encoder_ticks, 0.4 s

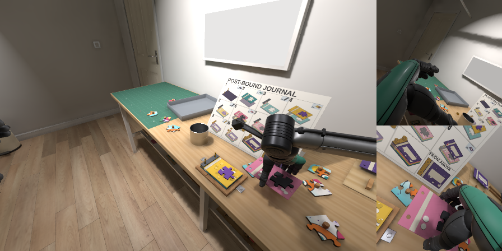R joints 109 46 -97 113 58 -99 111, 539 -185 86, -2 1 -100, 70 -72 -2, 84, tips 15 -1 125, 21 99 126, 4 97 125, -13 98 122, -27 93 108. L joints -10 12 70 141 104 -57 26, 364 393 286, 69 -70 -14, -69 -60 -41, 96, tips 15 12 123, 21 -106 124, 4 -106 125, -13 -107 122, -28 -104 102. Torso joints 150. Base. Head 8 17. Camera 206 12 451, 84 13 -52, 13 -99 -3
3288,2573,941,3339,2711,917,3313,84,15,-1,125,21,99,126,4,97,125,-13,98,122,-27,93,108,1935,2189,2850,3647,3231,1405,2349,96,15,12,123,21,-106,124,4,-106,125,-13,-107,122,-28,-104,102,150,0,0,2048,2136,2241

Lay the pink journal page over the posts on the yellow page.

3269,2350,956,3136,2720,910,3328,69,14,22,125,21,88,128,4,89,125,-12,93,122,-28,96,107,1935,2188,2848,3646,3230,1404,2346,96,15,12,123,21,-106,124,4,-106,125,-13,-107,122,-28,-104,102,151,0,0,2048,2136,2241
